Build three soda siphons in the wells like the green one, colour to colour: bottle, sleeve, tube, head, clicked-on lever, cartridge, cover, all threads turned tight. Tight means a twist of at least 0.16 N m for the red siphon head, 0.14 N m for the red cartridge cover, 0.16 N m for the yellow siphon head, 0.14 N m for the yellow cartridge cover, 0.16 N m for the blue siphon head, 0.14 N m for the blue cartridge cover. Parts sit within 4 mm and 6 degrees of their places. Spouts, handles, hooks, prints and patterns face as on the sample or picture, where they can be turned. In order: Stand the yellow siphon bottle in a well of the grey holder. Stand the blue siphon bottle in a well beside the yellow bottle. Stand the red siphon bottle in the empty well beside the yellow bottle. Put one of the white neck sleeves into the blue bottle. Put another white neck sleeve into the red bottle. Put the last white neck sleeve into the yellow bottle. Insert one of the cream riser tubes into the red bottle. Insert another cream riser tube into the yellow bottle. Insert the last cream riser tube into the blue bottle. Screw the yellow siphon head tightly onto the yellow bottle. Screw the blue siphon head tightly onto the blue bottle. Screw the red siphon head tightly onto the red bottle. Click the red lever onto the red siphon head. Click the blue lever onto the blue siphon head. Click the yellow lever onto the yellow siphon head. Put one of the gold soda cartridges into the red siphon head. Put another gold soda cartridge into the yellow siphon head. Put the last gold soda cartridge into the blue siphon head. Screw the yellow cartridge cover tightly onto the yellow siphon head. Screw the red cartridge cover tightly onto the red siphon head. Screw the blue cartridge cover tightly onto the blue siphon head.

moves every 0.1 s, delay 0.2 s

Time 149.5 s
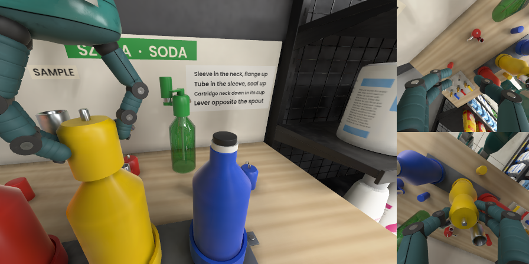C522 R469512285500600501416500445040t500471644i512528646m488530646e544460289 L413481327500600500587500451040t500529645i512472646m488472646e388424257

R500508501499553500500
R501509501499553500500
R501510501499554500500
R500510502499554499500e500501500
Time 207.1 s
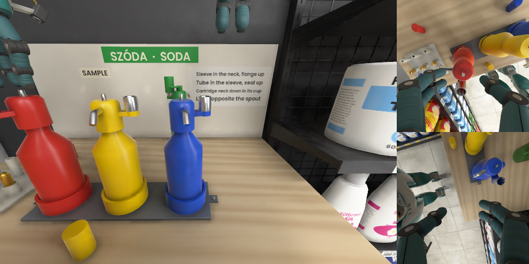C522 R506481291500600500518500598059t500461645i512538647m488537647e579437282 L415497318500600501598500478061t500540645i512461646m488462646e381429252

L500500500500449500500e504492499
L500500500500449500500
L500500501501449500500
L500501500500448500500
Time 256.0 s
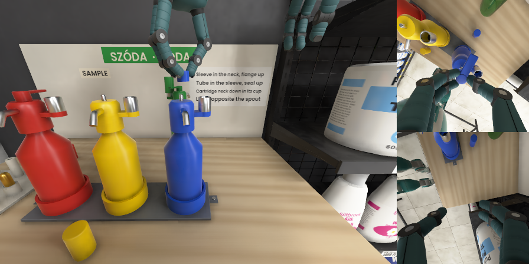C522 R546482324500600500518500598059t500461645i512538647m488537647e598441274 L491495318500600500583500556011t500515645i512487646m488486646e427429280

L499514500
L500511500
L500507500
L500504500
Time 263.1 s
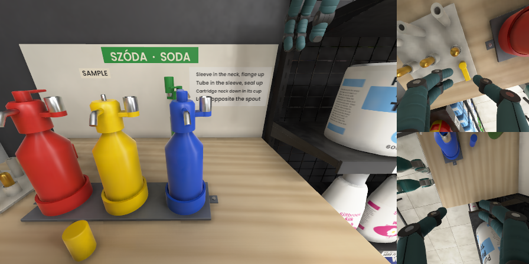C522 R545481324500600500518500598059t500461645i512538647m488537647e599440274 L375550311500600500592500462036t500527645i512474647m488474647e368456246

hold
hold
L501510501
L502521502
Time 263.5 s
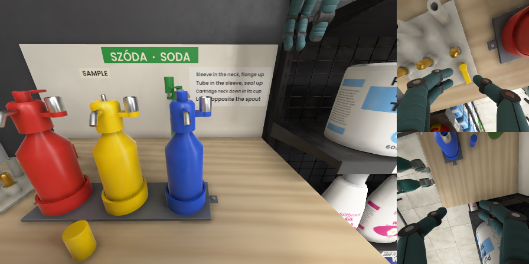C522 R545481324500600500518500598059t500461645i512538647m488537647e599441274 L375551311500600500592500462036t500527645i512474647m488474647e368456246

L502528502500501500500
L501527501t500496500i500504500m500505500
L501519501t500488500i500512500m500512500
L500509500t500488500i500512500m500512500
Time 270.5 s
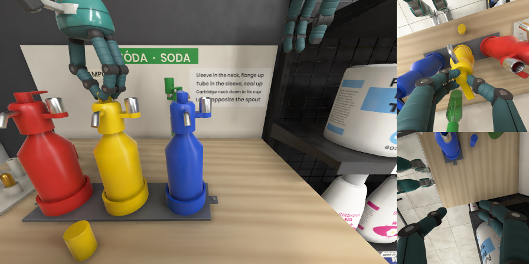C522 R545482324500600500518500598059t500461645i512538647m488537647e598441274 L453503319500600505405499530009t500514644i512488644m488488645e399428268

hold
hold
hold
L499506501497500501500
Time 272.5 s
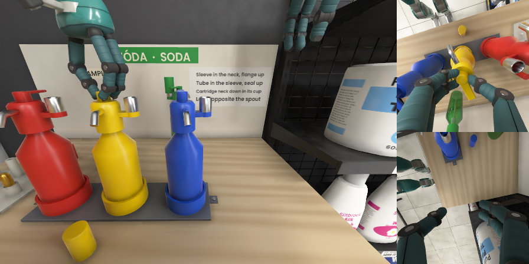C522 R545481324500600500518500598059t500461645i512538647m488537647e599440274 L453503319500600501405500530015t500518645i512485645m488486645e400427268

Lt500507500i500493501m500493501
Lt500506501
Lt500502501i500497501m500497501
hold
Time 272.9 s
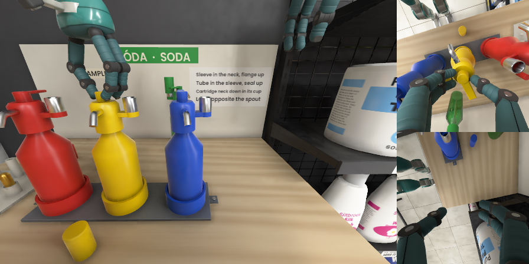C522 R545482324500600500518500598059t500461645i512538647m488537647e598441274 L453503319500600500405500530029t500524645i512478646m488479646e400427268

L500495500
L500486500
L495479500
L486479501
L472484501t500501500i500499500m500499500
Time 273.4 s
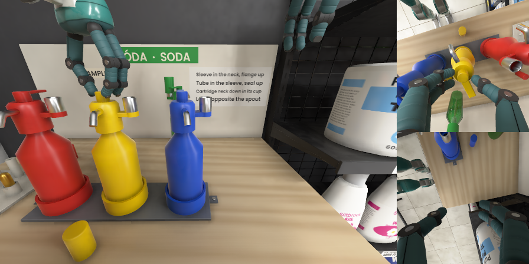C522 R545482324500600500518500598059t500461645i512538647m488537647e598441274 L452499319500600500405500530030t500524645i512477646m488478646e399425267

L458490501
L447495502
L442499502m500499500
L440502502
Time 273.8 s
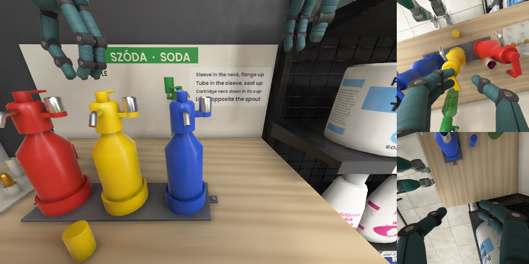C522 R545482324500600500518500598059t500461645i512538647m488537647e598441274 L439493319501600500405501530031t500525645i512477646m488477646e390426260

L440503502e478507480
L440505503
L441506503
L441508502
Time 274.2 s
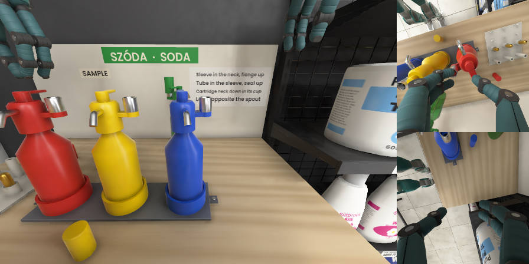C522 R545481324500600500518500598059t500461645i512538647m488537647e599441274 L413493320501600500405501530032t500525645i512476646m488476646e380430252

L442512502
L443518502
L445523502
L450529502500501501500e496512502
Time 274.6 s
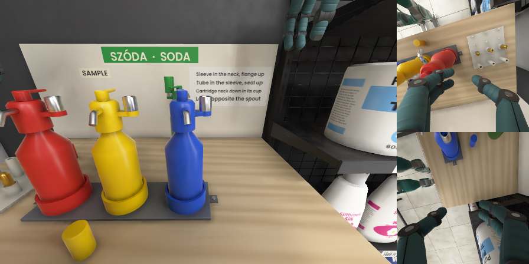C522 R545481324500600500518500598059t500461645i512538647m488537647e599440274 L388498321501600500405501530032t500525645i512476646m488476646e375435247

L454537501
L462543501
L469551501
L477553501
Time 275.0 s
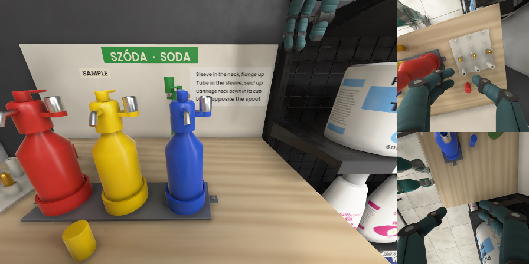C522 R545481324500600500518500598059t500461645i512538647m488537647e599441274 L367512322500600500405500531032t500525645i512476646m488476646e373442249

L485553501
L491548500
L496538500
L498524500
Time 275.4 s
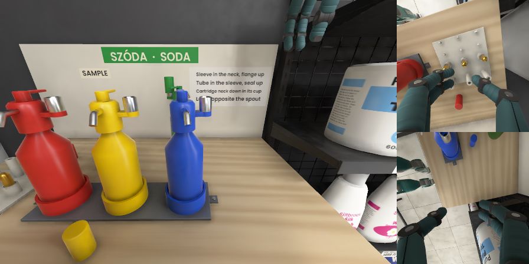C522 R545481324500600500518500598059t500461645i512538647m488537647e599441274 L358534322500600499405500531032t500525645i512476646m488476646e373453254

L499512500
hold
hold
hold
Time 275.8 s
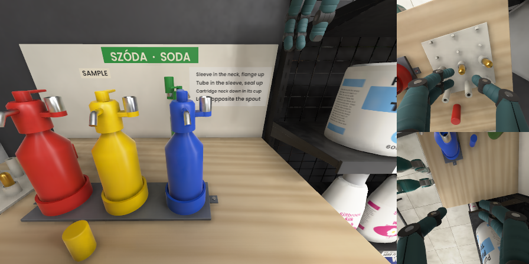C522 R545481324500600500518500598059t500461645i512538647m488537647e599440274 L357544322500600500405500531032t500525645i512476646m488476646e374457255

L501507500
L501515501
L500521501
L500522501
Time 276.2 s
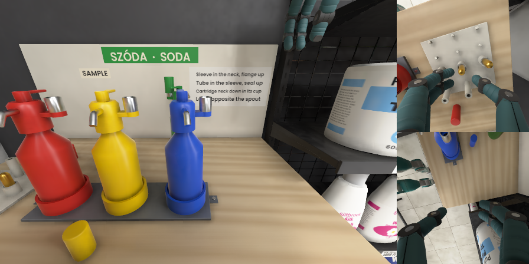C522 R545481324500600500518500598059t500461645i512538647m488537647e599441274 L357546322500600500405500531032t500525645i512476646m488476646e374458256

L500520500
L500516500t500496500i500503500m500504500
L500510500t500488500i500511500m500511500
Lt500488500m500511500
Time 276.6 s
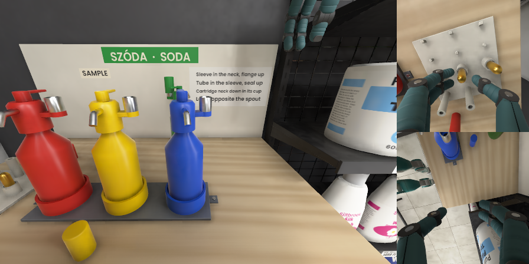C522 R545481324500600500518500598059t500461645i512538647m488537647e599440274 L357555322500600500405500531031t500525645i512477646m488477646e375463258

L500501500t500498500i500501500m500501500
Lt500494498i500504499m500505499e502497502
Lt500490496i500507498m500508498
Lt500488495i500510497m500510497
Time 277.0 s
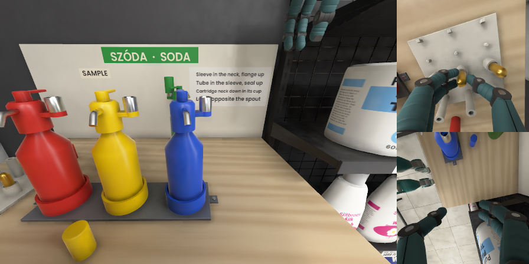C522 R545481324500600500518500598059t500461645i512538647m488537647e599440274 L357556323500600500405500531015t500516646i512484646m488484646e376464259

Lm500510496
Lm500512496
Lt500494499i500502500m500509497
Lt500494498
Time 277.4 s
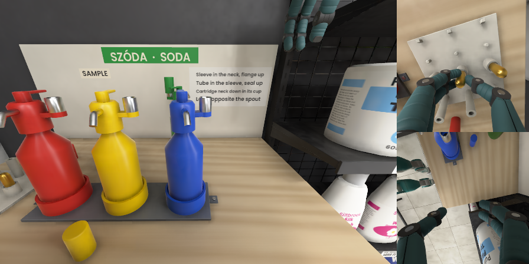C522 R545482324500600500518500598059t500461645i512538647m488537647e598441274 L357556323500600500405500531007t500512644i512489645m488485646e376463259

hold
Li500502499
L500498500
L500490500
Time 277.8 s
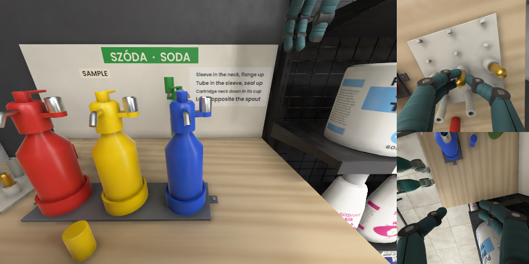C522 R545482324500600500518500598059t500461645i512538647m488537647e598441274 L357556323500600500405500531008t500512645i512489646m488485647e376463259

L500480500
L500471500
L501465500
L502458500
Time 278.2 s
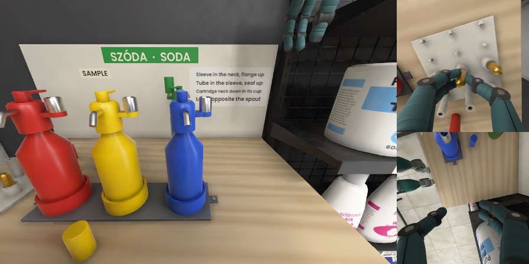C522 R545482324500600500518500598059t500461645i512538647m488537647e599441274 L357550323500600500405500531008t500512645i512489645m488485647e375459257

L504452500
L507450501
L510450501
L515451500500501500500
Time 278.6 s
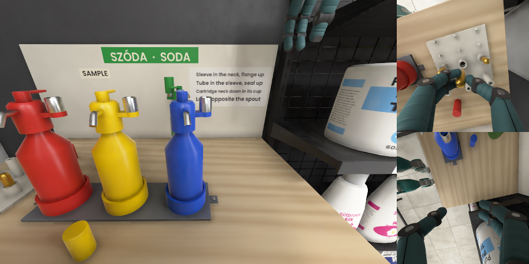C522 R545482324500600500518500598059t500461645i512538647m488537647e599441274 L358532323500600500405500531008t500512645i512489645m488485647e373449252

L519453500
L524456500499502500500
L529459500499502499500
L534463501500503499500e506481498
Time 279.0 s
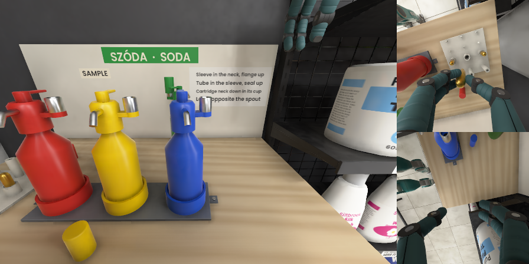C522 R545482324500600500518500598059t500461645i512538647m488537647e598441274 L367508322500600500405500533008t500512645i512489645m488485647e373441248

L539466500500503500500
L543472500499503500500
L546476500500503500500
L547481500500503500500
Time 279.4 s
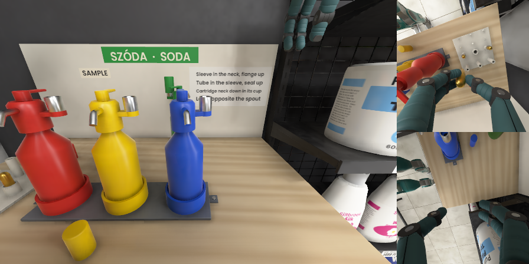C522 R545481324500600500518500598059t500461645i512538647m488537647e599440274 L380495322500600500407500536008t500512645i512489645m488485647e376433248

L548484500500504500500
L550486500499504499500
L550488500499503499500
L550491500500503499500e517488512
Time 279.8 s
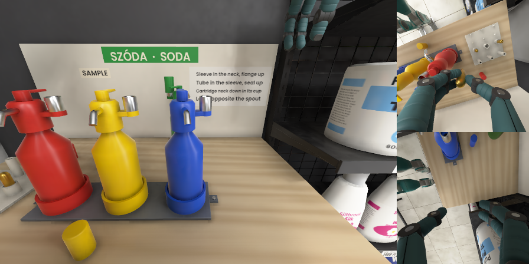C522 R545481324500600500518500598059t500461645i512538647m488537647e599440274 L401487322499600500409499541008t500512645i512489645m488485647e380429251

L548494500500504500500
L538501499500503500500
L527508499500502500500
L513508500
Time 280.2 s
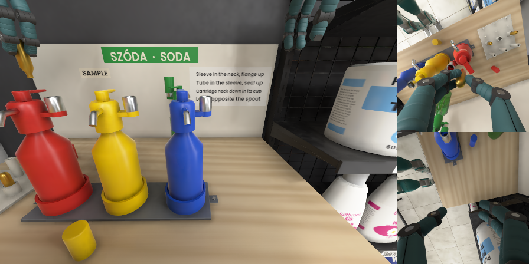C522 R545481324500600500518500598059t500461645i512538647m488537647e598441274 L422484322499600500411500546008t500512645i512489645m488485647e388425256

L504504500m500510496
L500501500500500499500
hold
L500500501
